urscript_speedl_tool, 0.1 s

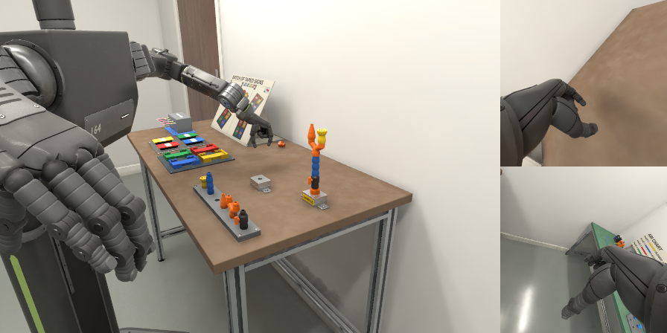R -128 127 189, 0 100 0, 99 0 -13, 81, tips 13 -10 103, 18 89 104, 3 89 105, -11 90 102, -24 88 86. L 27 352 1098, 0 100 0, -95 0 -30, 24, tips 13 -14 105, 12 -64 106, 5 -36 62, -9 -34 55, -18 -33 50. Base. Camera 439, -2 37 93, 100 4 0

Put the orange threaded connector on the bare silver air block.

speedl(in_tool([-0.003, -0.001, 0.001, 0.00, 0.00, 0.00]), a=5) # right
rq_move(0) # right
set_thumb([0.000, 0.000, 0.000]) # right
set_index([0.000, 0.000, 0.000]) # right
set_middle([0.000, 0.000, 0.000]) # right
set_ring([0.000, 0.000, 0.000]) # right
set_little([0.000, 0.000, 0.000]) # right
speedl(in_tool([-0.097, -0.070, -0.001, -0.03, -0.09, -0.09]), a=5) # left
rq_move(178) # left
set_thumb([0.000, 0.000, 0.000]) # left
set_index([0.000, 0.000, 0.000]) # left
set_middle([0.000, 0.000, 0.000]) # left
set_ring([0.000, 0.000, 0.000]) # left
set_little([0.000, 0.000, 0.000]) # left
set_base([0.000, 0.000, 0.00])
